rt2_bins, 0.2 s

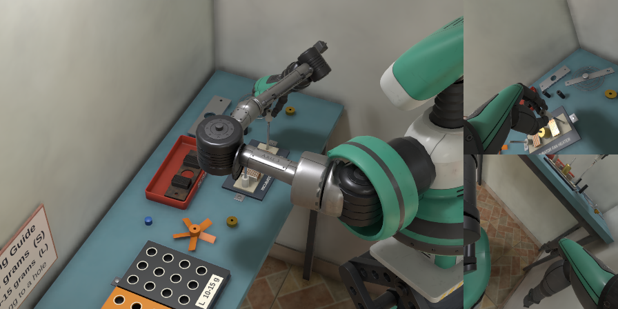R 262 -200 693, 0 0 -100, 70 71 0, 96, tips 15 -12 123, 21 106 124, 4 106 125, -12 107 122, -28 104 102. L 507 83 945, 3 1 -100, -87 -50 -3, 8, tips 15 -34 124, 24 -58 126, 7 -57 125, -10 -43 56, -22 -42 51. Base. Camera -554 938 2123, 59 -41 -70, -57 -82 0

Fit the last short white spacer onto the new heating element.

0 128 128 128 128 128 128 0 128 128 128 128 128 128 128 128 128 128 128 128 128 128 128 128 128 124 128 128 128 255 128 128 128 128 128 128 128 128 128 128 128 128 128 128 128 128 128 128
